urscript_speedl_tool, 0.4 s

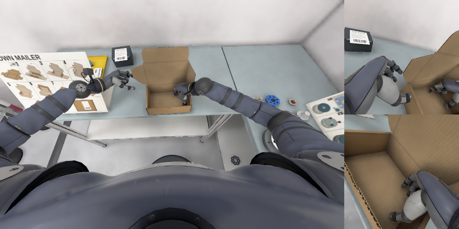R 39 583 385, -11 99 -7, -56 0 83, 47, tips 15 2 124, 15 84 125, 6 43 75, -10 40 66, -21 39 60. L -197 473 413, 87 49 3, 4 0 -100, 34, tips 15 -13 124, 15 -81 125, 6 -43 74, -10 -40 66, -21 -39 60. Base. Head -2 64. Camera 1450, 0 90 44, 100 0 0

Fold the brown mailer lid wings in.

speedl(in_tool([0.000, -0.002, 0.001, 0.00, 0.00, 0.00]), a=5) # right
rq_move(213) # right
set_thumb([0.001, 0.024, -0.002]) # right
set_index([0.001, -0.003, 0.001]) # right
set_middle([0.000, 0.000, 0.000]) # right
set_ring([0.000, 0.000, 0.000]) # right
set_little([0.002, 0.000, 0.001]) # right
speedl(in_tool([0.004, -0.034, 0.004, 0.01, -0.01, -0.01]), a=5) # left
rq_move(164) # left
set_thumb([0.000, 0.000, 0.000]) # left
set_index([0.000, 0.000, 0.000]) # left
set_middle([0.000, 0.000, 0.000]) # left
set_ring([0.000, 0.000, 0.000]) # left
set_little([0.000, 0.000, 0.000]) # left
set_base([0.000, 0.000, 0.000])
set_head([0.00, 0.00])
